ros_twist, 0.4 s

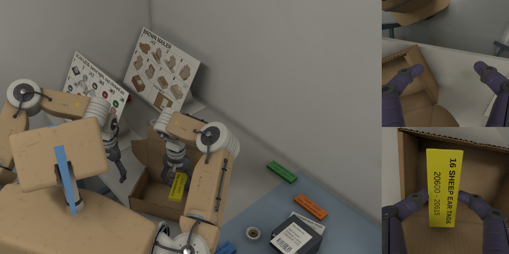R 424 -105 909, -1 -1 -100, -11 99 -1, 36, tips 0 -30 146, 0 23 146. L 384 118 930, 0 0 -100, 33 94 0, 73, tips 0 50 146, 0 -40 147. Base. Camera -470 -447 1983, 72 24 -65, 31 -95 0

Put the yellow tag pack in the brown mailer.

right_twist: {linear: {x: 0.012, y: 0.080, z: 0.001}, angular: {x: 0.00, y: 0.00, z: -0.25}}
right_gripper: {position: 0.021}
right_thumb: {thumb_x: 0.000, thumb_y: 0.000, thumb_z: 0.000}
right_index: {index_x: 0.000, index_y: 0.000, index_z: 0.000}
left_twist: {linear: {x: 0.000, y: 0.002, z: 0.000}, angular: {x: 0.00, y: 0.00, z: 0.00}}
left_gripper: {position: 0.042}
left_thumb: {thumb_x: 0.000, thumb_y: -0.030, thumb_z: 0.000}
left_index: {index_x: 0.000, index_y: 0.037, index_z: 0.000}
cmd_vel: {linear: {x: 0.000, y: 0.000}, angular: {z: 0.000}}
